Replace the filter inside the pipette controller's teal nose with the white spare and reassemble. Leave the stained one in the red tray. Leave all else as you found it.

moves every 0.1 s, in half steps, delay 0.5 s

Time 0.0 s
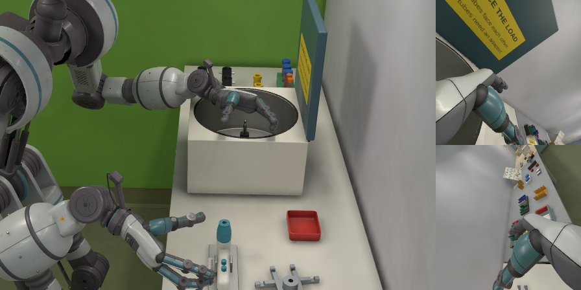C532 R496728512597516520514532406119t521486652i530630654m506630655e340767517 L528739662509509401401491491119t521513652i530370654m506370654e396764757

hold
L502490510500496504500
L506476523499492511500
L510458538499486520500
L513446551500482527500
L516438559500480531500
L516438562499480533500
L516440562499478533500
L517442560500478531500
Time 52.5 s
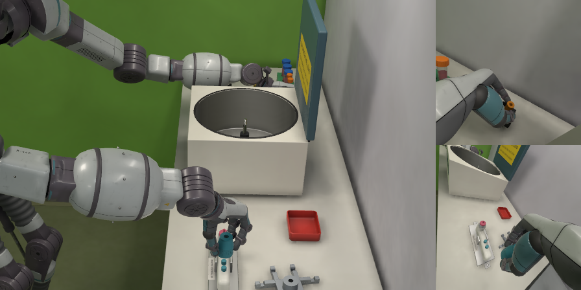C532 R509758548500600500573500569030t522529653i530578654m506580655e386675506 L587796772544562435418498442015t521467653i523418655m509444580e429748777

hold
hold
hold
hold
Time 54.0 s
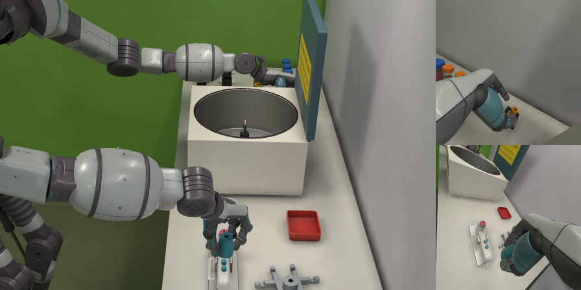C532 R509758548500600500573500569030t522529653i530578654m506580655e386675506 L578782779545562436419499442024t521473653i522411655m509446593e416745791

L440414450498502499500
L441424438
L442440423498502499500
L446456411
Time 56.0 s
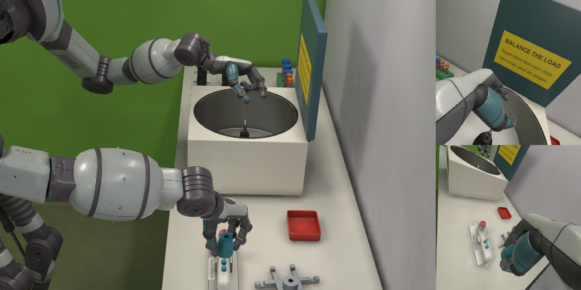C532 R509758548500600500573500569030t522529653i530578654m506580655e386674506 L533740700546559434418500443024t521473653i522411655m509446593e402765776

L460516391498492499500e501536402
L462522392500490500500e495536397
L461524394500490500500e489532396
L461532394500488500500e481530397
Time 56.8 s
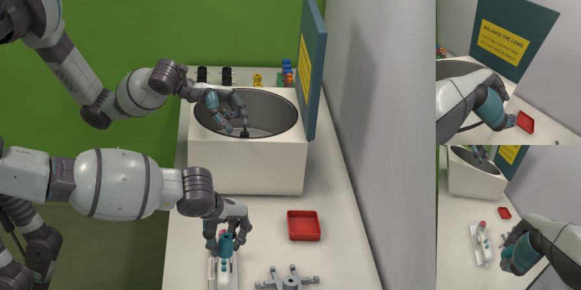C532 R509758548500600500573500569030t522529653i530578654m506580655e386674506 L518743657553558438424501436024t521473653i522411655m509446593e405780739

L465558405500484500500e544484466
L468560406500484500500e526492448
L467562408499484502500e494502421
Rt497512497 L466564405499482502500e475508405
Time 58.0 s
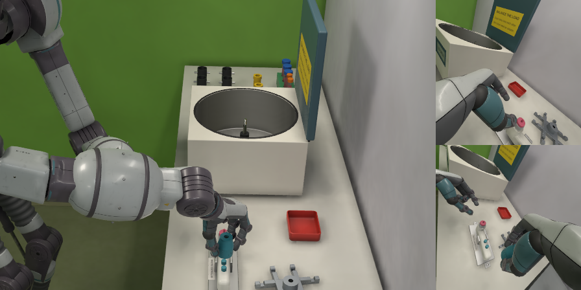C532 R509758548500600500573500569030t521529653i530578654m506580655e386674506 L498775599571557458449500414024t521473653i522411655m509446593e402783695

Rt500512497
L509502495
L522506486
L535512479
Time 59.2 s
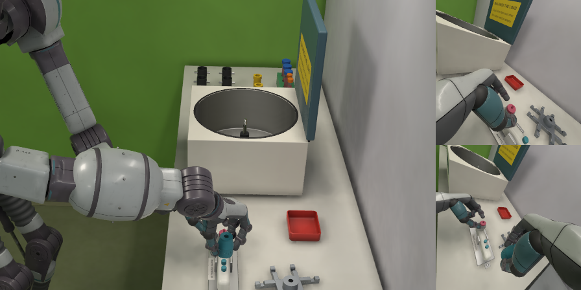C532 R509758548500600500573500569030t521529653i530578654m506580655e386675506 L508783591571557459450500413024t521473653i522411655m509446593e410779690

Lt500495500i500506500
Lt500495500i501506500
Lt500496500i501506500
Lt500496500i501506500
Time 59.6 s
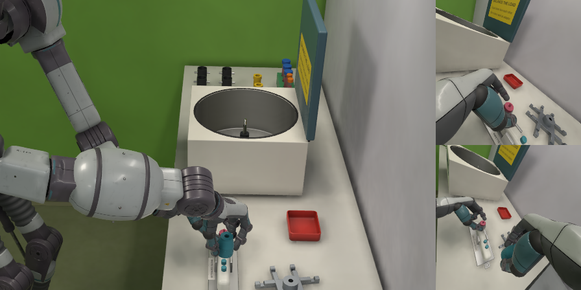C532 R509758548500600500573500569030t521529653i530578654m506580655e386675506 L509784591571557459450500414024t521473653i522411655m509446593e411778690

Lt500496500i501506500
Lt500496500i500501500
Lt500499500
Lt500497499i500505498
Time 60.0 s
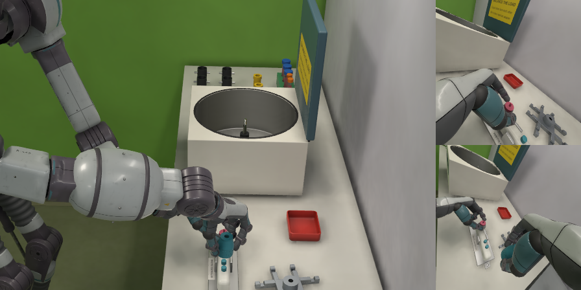C532 R509758548500600500573500569030t521529653i530578654m506580655e386675506 L509784590571557459450500414017t521468653i523416655m509446593e411778690

Lt500494498i501510497m500500496
Li501510498
hold
Li501507499m500500496
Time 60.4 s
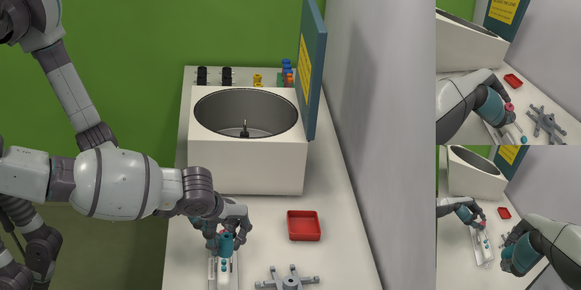C532 R509758548500600500573500569030t521529653i530578654m506580655e386675506 L509784591571557459450500414011t522465653i523420655m509446593e411778690

Li501508498m500500496
Lm500500496
L501500498m500500496
L501496498m500500496
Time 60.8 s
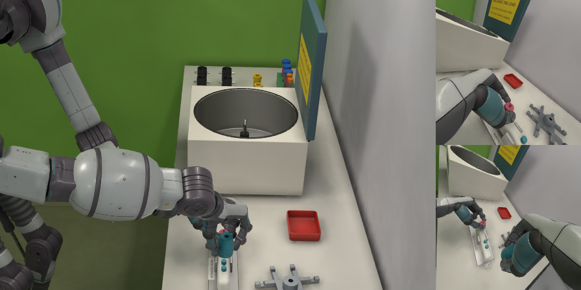C532 R509758548500600500573500569030t521529653i530578654m506580655e386675506 L509784591571557459450500414010t521464653i523422655m509446589e411778690

L501492498
L498486499m500500496
L500480500t501497500i501505499m500499498
L502464501t501498500i500504499m500499500
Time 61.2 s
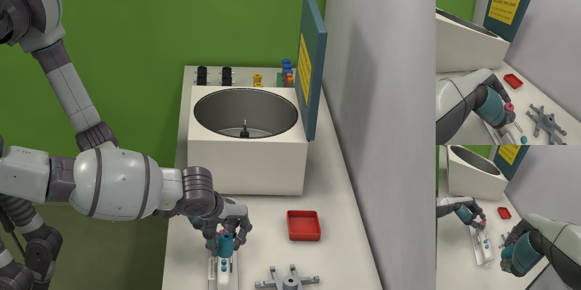C532 R509758548500600500573500569030t521529653i530578654m506580655e386675506 L509784591571557459450500414010t521464653i523422655m509446585e411778690

L511452505501498503500m500500503e519488489
L536454518504492511500i500503499m500500504e539476484
L565466530507486521500e571458486
L587482541509484527500e580450482
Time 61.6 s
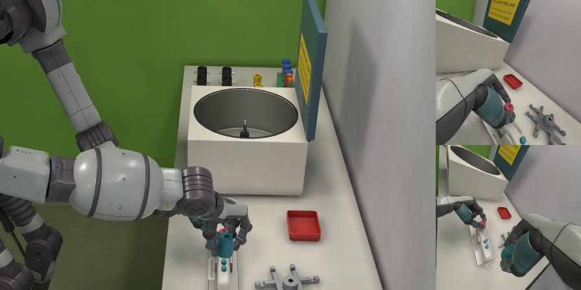C532 R509758548500600500573500569030t521529653i530578654m506580655e386675506 L509782591571557459450500414010t521464653i523422655m509445580e411778690

L596490545511482528500t501496499m500500501e571448475
L592498545511482528500t501495499i500504499e570444476
L584494542509482527500t501494499i501505499m500500499e578436483
L566494534507486521500i501506499m500500498e563446486
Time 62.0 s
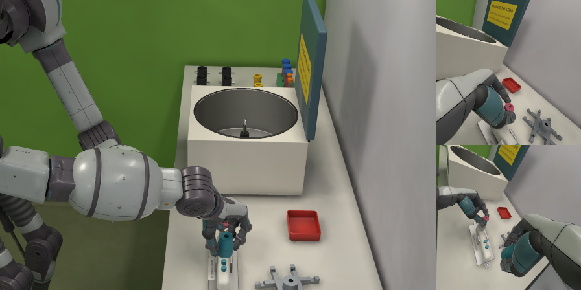C532 R509758548500600500573500569030t521529653i530578654m506580655e386674506 L511775592570560461452500413011t521465653i523422655m509445582e415776688

L548496524505490516500t501493498i501507498m500500497
L523498511m500500497
L509498504t501496499i501505499
Lt501497500i500503500m500500501
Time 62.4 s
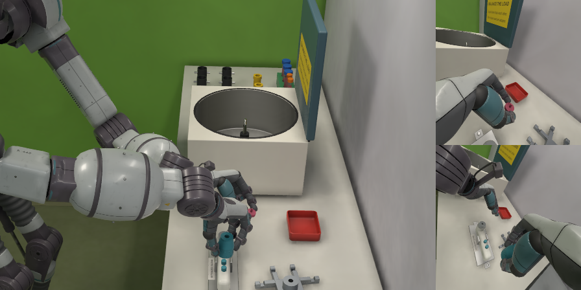C532 R509758548500600500573500569030t521529653i530578654m506580655e386674506 L531773602560576475464497407011t521465653i523422655m509445584e434762683

Lm500500503
Li500503499
L513504506501498503500m500500503
L535512515504496506500
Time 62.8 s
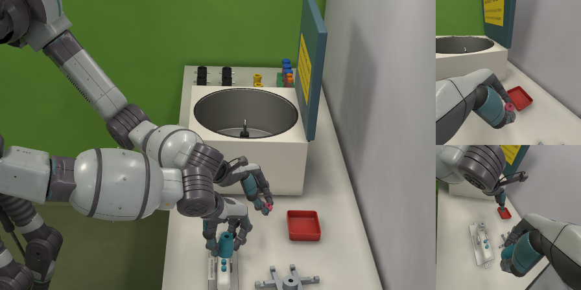C532 R509759548500600500573500569030t521529653i530578654m506580655e386675506 L540773607554582481470497405010t521464653i523422655m509445581e439757681

L560520527505492512500e533464487
L583530536507490517500e555440492
Rt500512498 L597532543506488519500e563424484
L600536547505488521500t500496499i500505499e565412476
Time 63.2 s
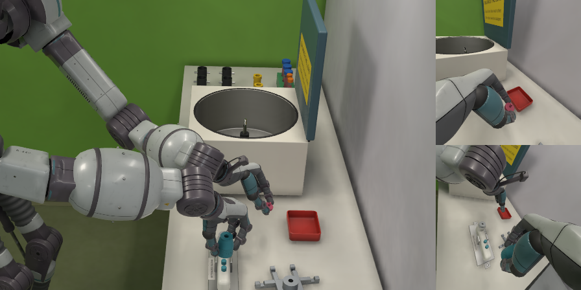C532 R509758548500600500573500569030t521529653i530578654m506580655e386675506 L540773607554582481470497405011t522465653i523422655m509445583e439757681

L585544540505488518500t500495499i501505499m500500499e558408473
L567552531505490513500t500494499i501506499m500500498e548412470
L543560521503494508500t501494498i501507498m500500497e532434471
L522564511502498505500t501493498m500500496e518458478
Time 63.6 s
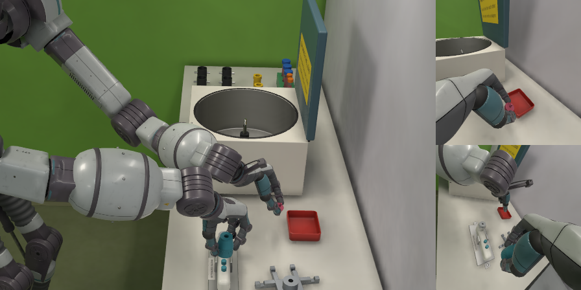C532 R509758548500600500573500569030t521529653i530578654m506580655e386675506 L552778613548587487476499403011t522465653i523422655m509445585e449746678

L507560504e506476483
L502552501m500499497e501486485
L500536500e499490488
hold
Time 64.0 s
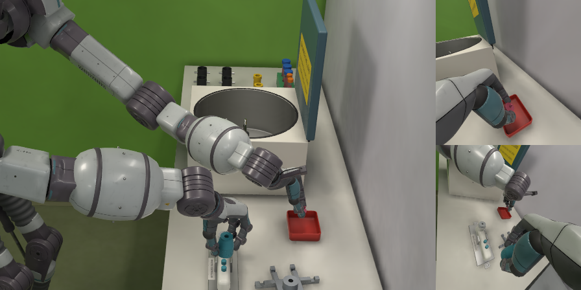C532 R509758548500600500573500569030t522529653i530578654m506580655e386674506 L568788621538592494484500401010t521464653i524422655m509445583e458729672

L498506499t501495499i501505499
Lt500497499i500503499m500501502
Lm499501503
Lt500498500i500502500m500500502
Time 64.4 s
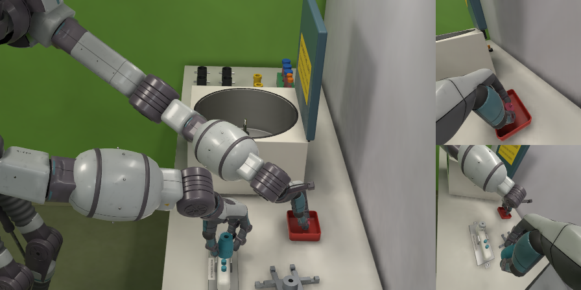C532 R509758548500600500573500569030t522529653i530578654m506580655e386675506 L570799622537593495485501401010t522464653i523422655m509444579e459725668

Lt500499500i500501500m500499499
Lt501500500i501500500
Lt500501500i500500499
Li500499500m500500499
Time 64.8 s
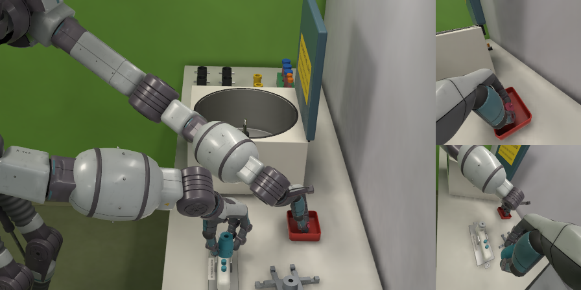C532 R509758548500600500573500569030t522529653i530578654m506580655e386675506 L570801622537593495485500401011t522465653i523422655m509445580e459725668

Lt500501500
Lt500503500i499497500
Lt500505500i499494500m500501504
Lm500500507
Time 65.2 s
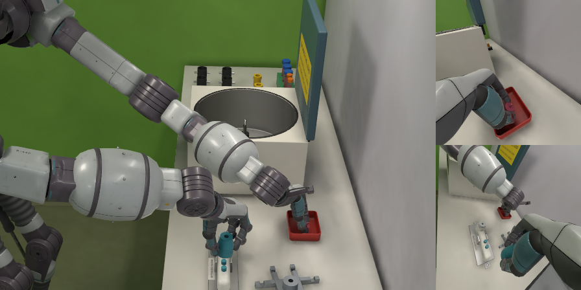C532 R509758548500600500573500569030t522529653i530578654m506580655e386675506 L570801622537593495485500401013t522466653i524421655m509444580e459725668

Lt500502500m500500507
Lm499500507
Lm499500503
Lm499500503
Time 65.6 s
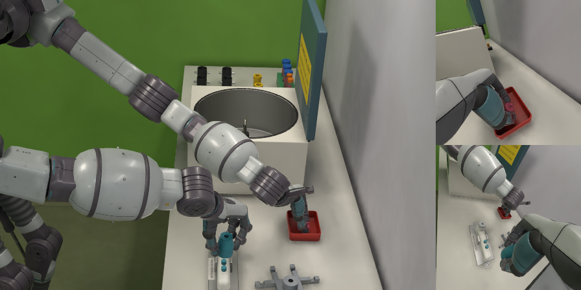C532 R509758548500600500573500569030t522529653i530578654m506580655e386675506 L570801622537593495485500401015t521468653i523419655m509444579e459725668

Lm500500503e504494504
L500498500
hold
L500496500m500500502e506492505
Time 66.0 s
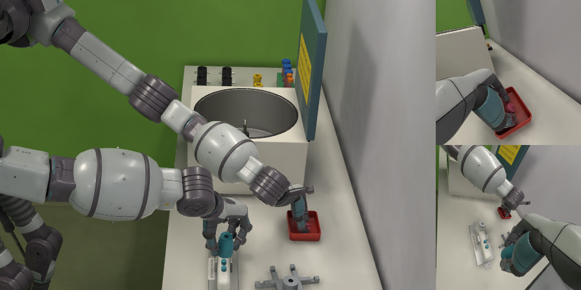C532 R509758548500600500573500569030t522529653i530578654m506580655e386675506 L570801622537593495485500401021t521471653i522414655m509445588e459725668

L500480500e514488518
L502460501m500501502e519488529
L501440507e522492542
L503428513e524492547
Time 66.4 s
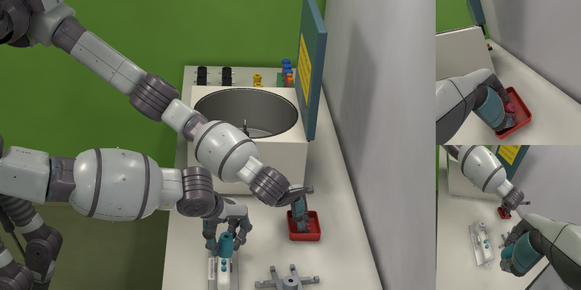C532 R509758548500600500573500569030t522529653i530578654m506580655e386675506 L570801622537593495485500401021t521471653i522414655m508445591e460724669

L508424524e523488554
L509434531
L509452531
L506468523
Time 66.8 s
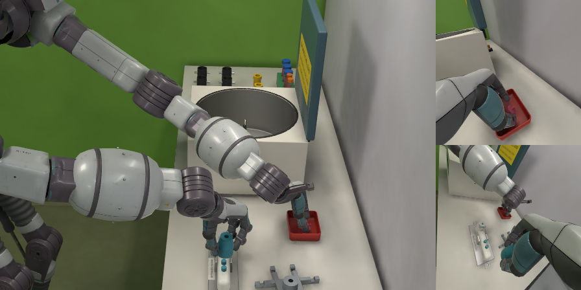C532 R509758548500600500573500569030t522529653i530578654m506580655e386675506 L570795622538593495485500401020t521471653i522414655m509446593e463722674

L505484513
hold
hold
hold
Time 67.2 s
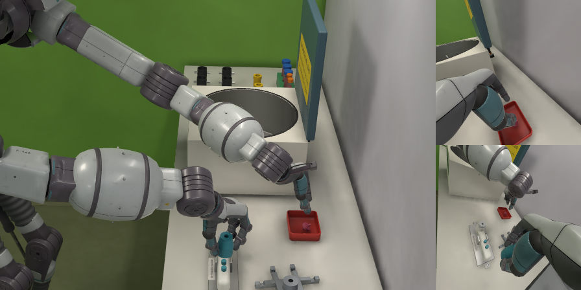C532 R509758548500600500573500569030t522529653i530578654m506580655e386675506 L571783626537593494485500401020t521471653i522414655m509446593e466721682

hold
Lt500501500i500498500
Lt500510502i499487502
Lt500525502i499475501
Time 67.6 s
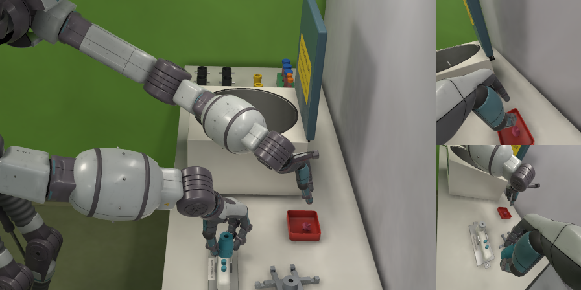C532 R509758548500600500573500569030t522529653i530578654m506580655e386675506 L572778629537593494485500401020t521471653i522414655m509446593e468720686

Lt500533501i499464499
Lt500531498
Lt500522496i500481496
hold
hold
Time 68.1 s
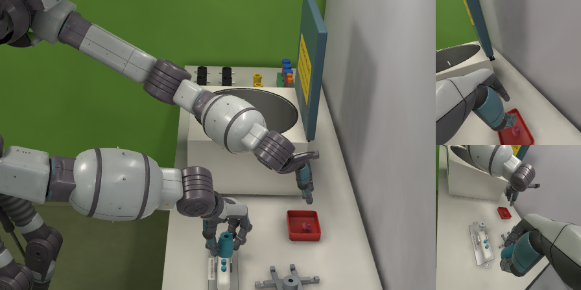C532 R509758548500600500573500569030t522529653i530578654m506580655e386675506 L572778629537593494485500401029t521475654i522407656m509446593e468720686

hold
hold
hold
L499478493500510500500t500491502i500503501
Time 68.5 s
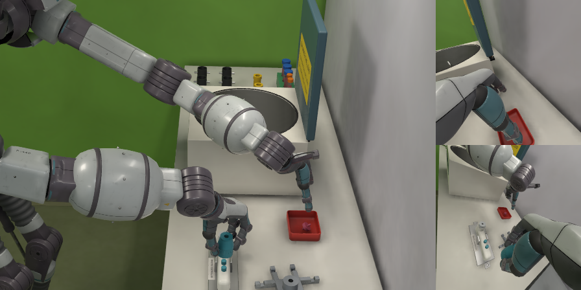C532 R509758548500600500573500569030t522529653i530578654m506580655e386675506 L572778629537593494485500401077t521509653i521376655m509446593e468720686

L499454484499520497500t500488502i500507501
L499428475497530496500t500486501i500510501
L499418470497536496500t500487500i500510500e518480554
L498410472498540495500t500490500i500510500e520474559
L494408475498542495500t500490500i500510500e518474563
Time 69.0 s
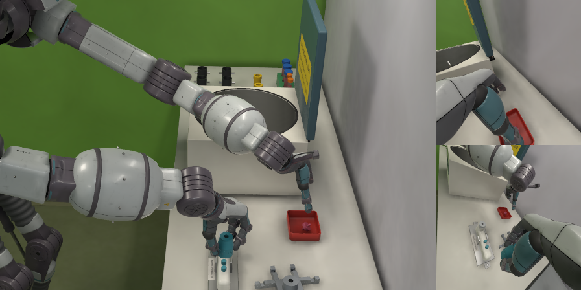C532 R509758548500600500573500569030t522529653i530578654m506580655e386675506 L572778629537593494484500401084t521514652i521373654m509446593e468720687

L484406488497542496500t500491498i500511498e517480573
L476402504497540496500t501490491i501511492e516480586
L464404527495538497500t502489485i502510487e510484605
L455408547495534497500t502490482i502509484e503484615
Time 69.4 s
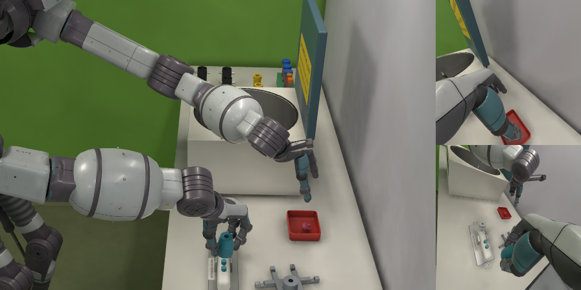C532 R509758548500600500573500569030t522529653i530578654m506580655e386675506 L572766625537592487467500406063t521499653i521384655m509446593e470718694

L448420570496528498500i502509487e495488623
L444434582496524498500t500493494i501505493e488492624
L443452592497518501500t500494498i501503498e479496624
L445464598497512501500t500496500i500503500e475496619
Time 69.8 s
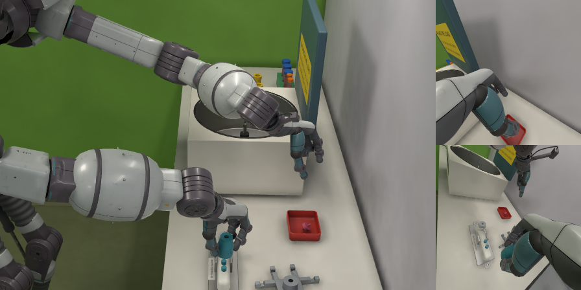C532 R509759548500600500573500569030t522529653i530578654m506580655e386675506 L568744621535590475439501421041t522484649i522400650m509446593e474713714

L447470603499508502500t500499500e468494616
L450480607499506502500e461494615
L452486610e455492614
L456492612499502502500t501497499i501503499m500500498e451490612
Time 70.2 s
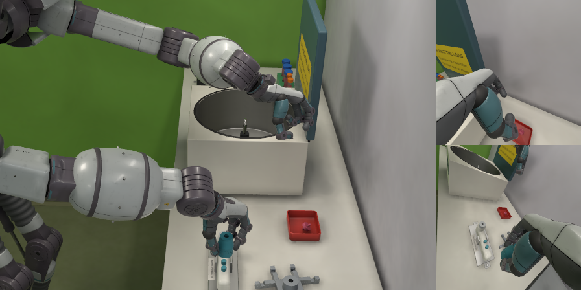C532 R509758548500600500573500569030t522529653i530578654m506580655e386675506 L557729635531589466425501434026t524475634i525410635m509446593e472711739

L458498613t501500500i500501500m500499500e445486611
Rt498512498 L463500616t501498499i501503499m500500499e439482610
L467502617t500501500i500499500m500500501e433476610
L471508617501502503500t499500500e427472607
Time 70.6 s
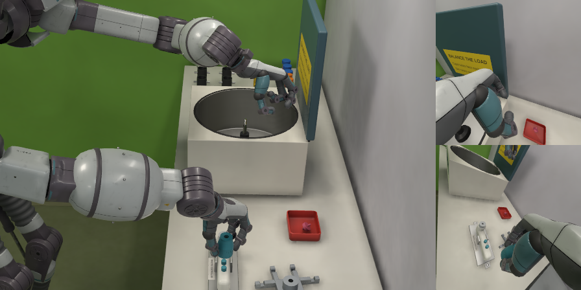C532 R509758548500600500573500569030t522529653i530578654m506580655e386674506 L547723655530588463422501438022t524472634i525412635m509446593e464710762

L478510616e423464602
L485510617501502503500e417456600
L491514618501504503500
L498518617499506502500t501500500
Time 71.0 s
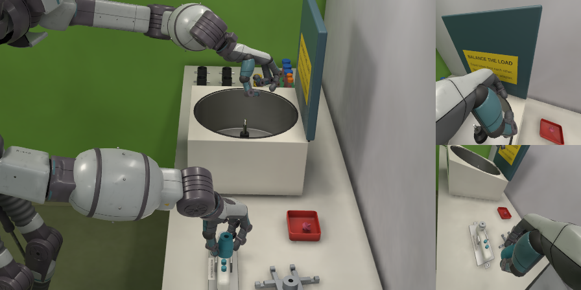C532 R509758548500600500573500569030t522529653i530578654m506580655e386675506 L538722678529588463421501439020t524471633i526415635m509446592e452706784

L507522617500506500500
L516522617500508500500
L525524613500510500500
L535528611500512500500
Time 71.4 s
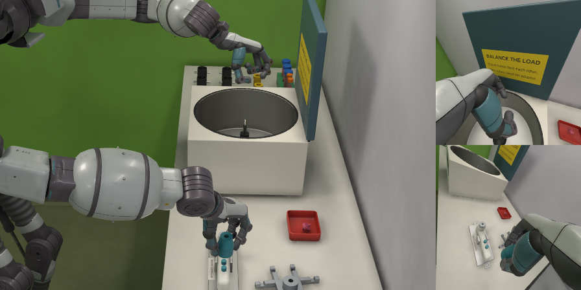C532 R509758548500600500573500569030t521529653i530578654m506580655e386674506 L534723698528589463420500439021t524471633i526413635m509446593e440701799

L544532606500512500500
L552534603502514501500
L559538598500514500500
L564542592500516500500
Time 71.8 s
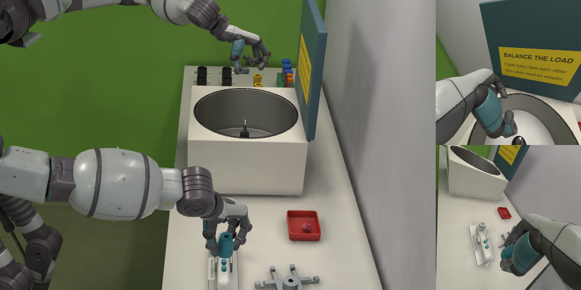C532 R509758548500600500573500569030t521529653i530578654m506580655e386675506 L535727722526589462418500443021t524471633i525413635m509446593e423690815

L568548587500516500500
L574550581501516498500e526524484
L576556576501516498500e536530477
L579558570501516498500e545544468
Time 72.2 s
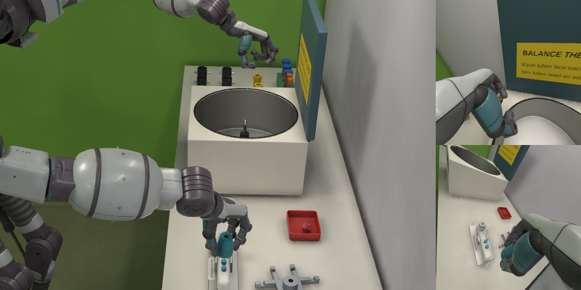C532 R509758548500600500573500569030t521529653i530578654m506580655e386674506 L544734746521589460412500452021t524471633i525413635m509446593e413682821

L578568563502514501500
L577572556503514499500
L575580548503512499500
L571588542501510498500
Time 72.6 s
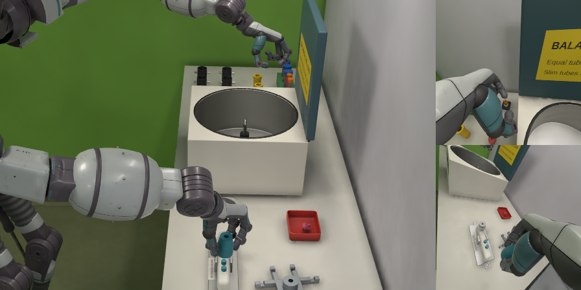C532 R509758548500600500573500569030t521529653i530578654m506580655e386674506 L555742761517589458408499462021t524471633i525413635m509446593e416685820

L561596530501506498500
L552600521501504498500
L537598507
L524588496
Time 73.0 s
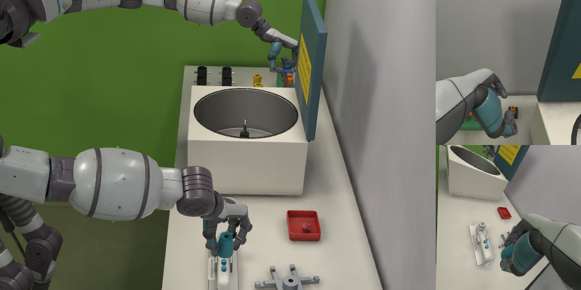C532 R509758548500600500573500569030t521529653i530578654m506580655e386675506 L572757777511590457404500473021t525471633i525413635m509446593e429699809

L512572488502500501500
L505554485e517518470
L502530487
L501512494
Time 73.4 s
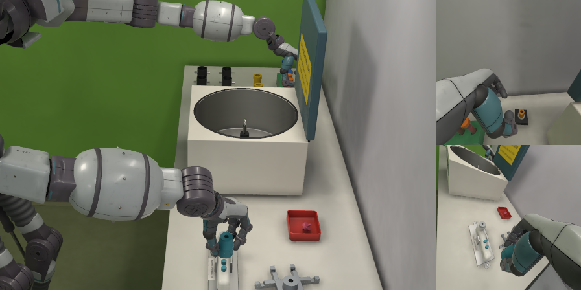C532 R509758548500600500573500569030t521529653i530578654m506580655e386675506 L583775784510589456402500478021t525471633i525413635m509446593e441711794

hold
hold
hold
L503518484
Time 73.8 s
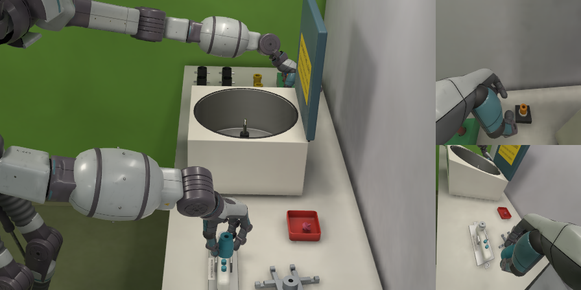C532 R509758548500600500573500569030t521529653i530578654m506580655e386674506 L586788782509590456402499478021t525471633i525413635m509446593e445716788

L507536468
L509550455
L510546458
L509540464501500498500
L506532474
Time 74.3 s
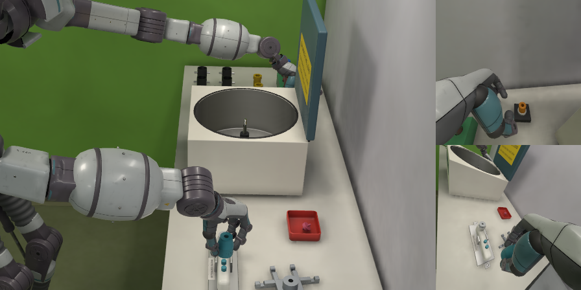C532 R509758548500600500573500569030t521529653i530578654m506580655e386674506 L586790782509590457402500478021t525471633i525413635m509446593e445716787

L502518487
hold
hold
L500500500t500498500i500501500
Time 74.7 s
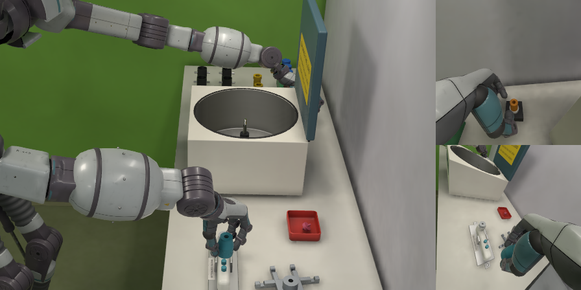C532 R509758548500600500573500569030t521529653i530578654m506580655e386675506 L587799773509590457402499478021t525471633i525413635m509446593e448721780

Lt499495500i500504500
hold
Lt500496500i501504501
Li500504501
